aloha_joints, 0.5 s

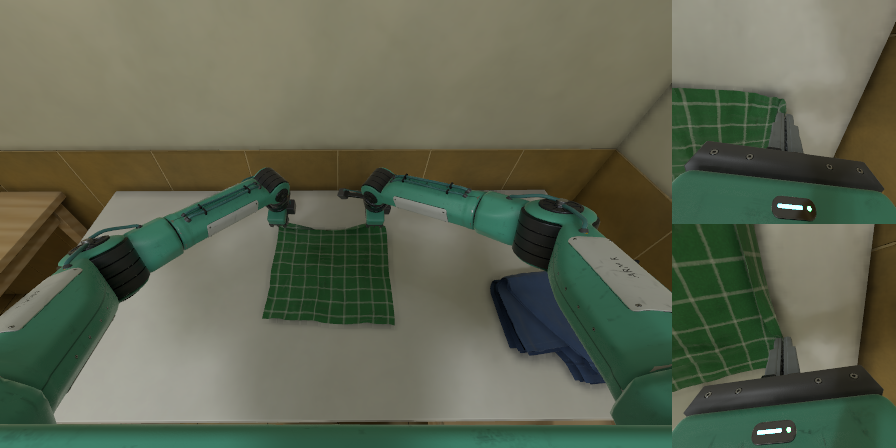R joints 69 17 -94 61 62 -60 -37, 751 -107 853, 30 0 -96, 96 0 30, 2. L joints 58 22 -73 64 51 -67 131, 752 161 854, 30 -1 -95, 95 -4 30, 1. Torso joints 757. Base. Head 0 49. Camera 136 0 1545, 66 0 -75, 0 -100 0
[1.021, 0.388, -1.278, 1.123, 0.883, -1.174, 2.282, 0.01, 1.204, 0.303, -1.640, 1.072, 1.085, -1.051, -0.648, 0.02, 0.757, 0.000, 0.000, 0.000, 0.001, 0.849]

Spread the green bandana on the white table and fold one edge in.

[1.036, 0.295, -1.289, 0.905, 0.916, -1.090, 2.192, 0.03, 1.171, 0.206, -1.620, 0.846, 1.121, -0.987, -0.777, 0.02, 0.757, 0.000, 0.000, 0.000, 0.000, 0.849]
